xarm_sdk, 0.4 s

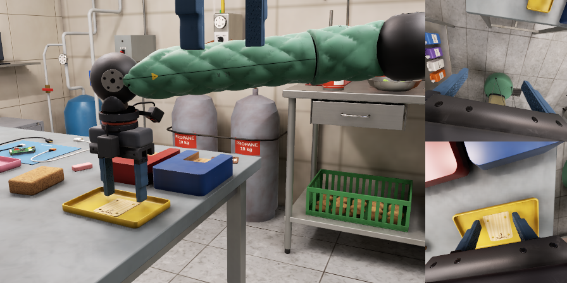R 1043 60 26, 0 0 -100, -100 -9 0, 65. L 731 215 301, 0 0 -100, 0 -100 0, 110. Camera 520 576 299, 52 -82 -24, -85 -53 -1
right.set_servo_cartesian([1042.8, 60.3, 26.4, 180.0, -0.2, -85.0])
right.set_gripper_position(499)
left.set_servo_cartesian([731.1, 215.0, 301.4, -180.0, 0.1, 0.0])
left.set_gripper_position(850)

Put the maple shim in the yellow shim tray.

right.set_servo_cartesian([1022.0, 57.8, 100.8, 180.0, -0.1, -85.1])
left.set_servo_cartesian([730.7, 214.8, 301.6, -179.9, 0.0, 0.0])
